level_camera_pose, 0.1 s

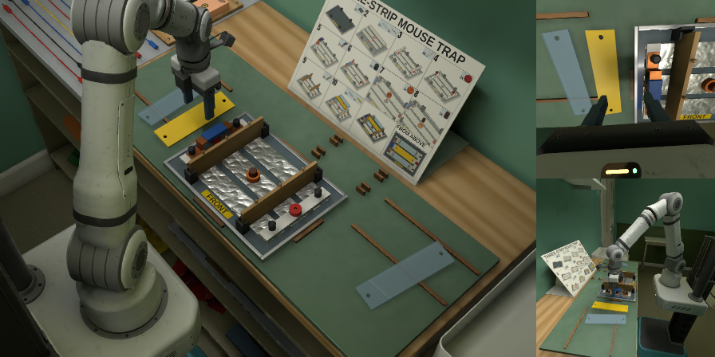R -164 1075 1080, -2 100 -2, 69 -1 -72, 62. Base. Camera 1181, -1 78 63, 100 1 0
R459769520498600498569499428062 B500500500

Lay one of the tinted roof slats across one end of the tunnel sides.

R451772530497600498571501430074
